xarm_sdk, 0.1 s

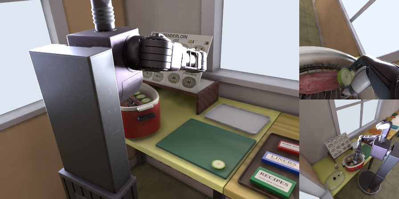R 269 177 163, 20 7 -98, -34 94 -1, 26, tips 13 12 104, 13 65 105, 5 38 53, -9 36 47, -18 35 42. Base. Camera -515 -519 628, 75 50 -43, 52 -85 -8
arm.set_servo_cartesian([269.3, 176.6, 163.1, -179.7, 11.9, -160.1])
arm.set_gripper_position(277)
arm.move_thumb(12.5, 12.3, 104.0)
arm.move_index(12.5, 64.5, 105.1)
arm.move_middle(5.2, 37.9, 53.0)
arm.move_ring(-8.9, 35.7, 46.7)
arm.move_little(-18.5, 34.9, 42.4)
base.move(0.0, 0.0, 0.0)

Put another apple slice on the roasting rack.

arm.set_servo_cartesian([268.2, 175.0, 163.0, -179.7, 11.9, -160.1])
arm.set_gripper_position(119)
arm.move_thumb(13.4, 24.9, 102.3)
arm.move_index(14.3, 52.4, 103.3)
arm.move_middle(5.2, 37.4, 53.3)
arm.move_ring(-9.1, 35.8, 46.5)
arm.move_little(-18.2, 34.9, 42.4)
base.move(0.0, 0.2, 0.0)
